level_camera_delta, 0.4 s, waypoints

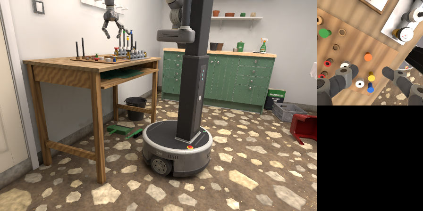R -356 -31 1564, 8 100 0, 99 -8 12, 46, tips 0 -35 176, 30 125 157, 0 34 178, -30 125 157. Base. Camera 999, 1 32 95, 100 -5 0

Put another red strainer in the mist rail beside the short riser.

R409562413501497502501t500500500i500500500m500500500r500500500 B500500500
